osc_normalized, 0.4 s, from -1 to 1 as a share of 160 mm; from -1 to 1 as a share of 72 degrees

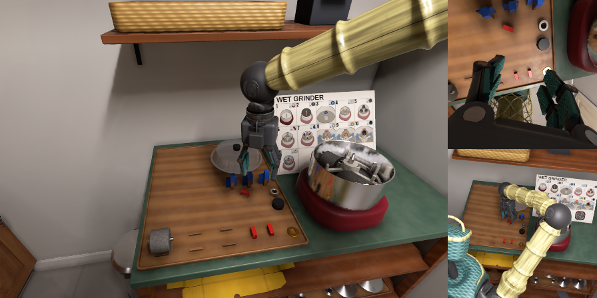R 610 -19 188, -1 -8 -100, -19 -98 8, 66. Base. Head 8 34. Camera 138 12 566, 82 11 -56, 14 -99 0

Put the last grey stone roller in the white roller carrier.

[-0.355, 0.578, -0.138, -0.028, 0.007, -0.380, -0.18, 0.000, 0.000, 0.000, 0.000, 0.000]
